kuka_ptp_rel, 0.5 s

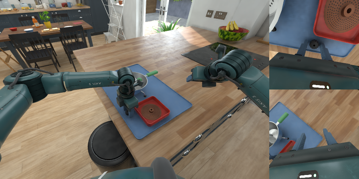R joints 58 37 -48 108 -141 87 44, 579 -171 174, 67 7 -74, 10 -99 0, 61. L joints 76 33 -89 97 -103 84 19, 461 120 21, 1 -1 -100, -71 -70 0, 43. Torso joints 470. Base. Head 11 41. Camera 112 17 486, 74 15 -66, 20 -98 0

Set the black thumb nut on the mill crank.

L: PTP_REL {A1 -0.02, A2 -0.02, A3 0.00, A4 -0.06, A5 0.00, A6 0.00, A7 -0.04}
L: GRIP(22.6)
